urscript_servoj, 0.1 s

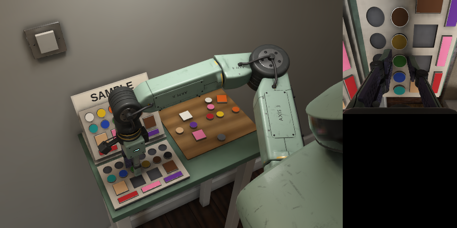R joints 38 108 -88 118 -73 84 -7, 615 166 33, 0 0 -100, -100 6 0, 28. Torso joints 560. Base. Camera 63 354 833, 61 -35 -72, -51 -86 -1
servoj([0.6559, 1.8786, -1.5313, 2.0619, -1.2795, 1.4622, -0.1138])
rq_move(195)
set_torso([0.560])
set_base([0.000, 0.000, 0.0000])

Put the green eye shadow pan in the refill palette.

rq_move(171)
